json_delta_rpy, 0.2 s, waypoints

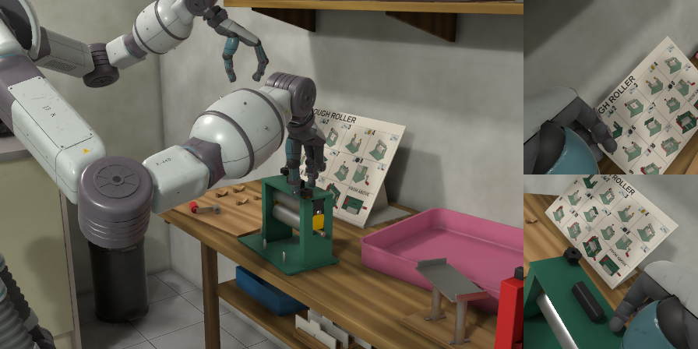R 669 -312 1005, -1 1 -100, 80 60 -1, 28, tips 26 25 154, 22 93 155, 9 55 92. L 721 204 1187, 0 1 -100, -99 12 0, 52, tips 21 -22 153, 30 -94 155, 5 -94 154. Camera 60 -1564 1433, 36 89 -28, 93 -38 -1

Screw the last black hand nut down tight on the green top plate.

{"right": {"position": {"x": -13.1, "y": -5.9, "z": -2.0}, "rotation": {"roll": -0.1, "pitch": -0.4, "yaw": 8.7}, "grip": 0.23, "thumb": {"thumb_x": -7.4, "thumb_y": -0.3, "thumb_z": -0.9}, "index": {"index_x": -0.1, "index_y": -0.1, "index_z": 0.0}, "middle": {"middle_x": 0.0, "middle_y": -0.4, "middle_z": 0.5}}, "left": {"position": {"x": 1.0, "y": 0.1, "z": -0.5}, "grip": 0.43, "thumb": {"thumb_x": 0.1, "thumb_y": 0.3, "thumb_z": 0.0}, "index": {"index_x": 0.0, "index_y": 0.6, "index_z": 0.0}, "middle": {"middle_x": 0.0, "middle_y": -0.1, "middle_z": 0.0}}}
